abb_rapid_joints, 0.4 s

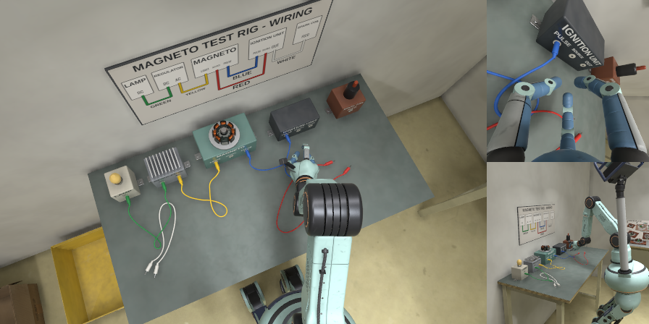R joints 23 32 134 4 -52 64, 475 -241 896, 75 -41 -53, -19 -89 42, 23, tips 0 -20 147, 17 10 147, -17 10 147. Torso joints 259. Base. Camera 179 115 2003, 29 -13 -95, -38 -93 1
MoveAbsJ [23.0,31.8,133.7,4.2,-51.5,63.8], vmax, fine, tool0;
g_MoveTo 23.4;
Set_thumb [0.0,-19.6,146.8];
Set_index [17.2,10.2,146.5];
Set_middle [-17.1,9.6,146.6];
Set_torso [259.4];
Set_base [0.0,0.0,0.0];

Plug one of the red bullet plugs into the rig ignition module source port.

MoveAbsJ [15.6,31.2,131.8,33.1,-48.6,57.0], vmax, fine, tool0;
Set_thumb [0.0,-19.8,147.0];
Set_index [17.6,10.0,146.8];
Set_middle [-17.4,9.7,146.7];
Set_base [0.2,0.0,0.0];
